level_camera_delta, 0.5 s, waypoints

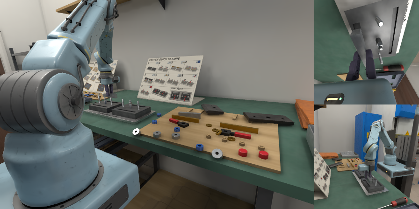R -279 178 887, -1 100 0, -55 0 -84, 14. Base. Camera 267, -2 28 96, 100 6 0

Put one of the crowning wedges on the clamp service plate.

R502507501503501499494 B500501500
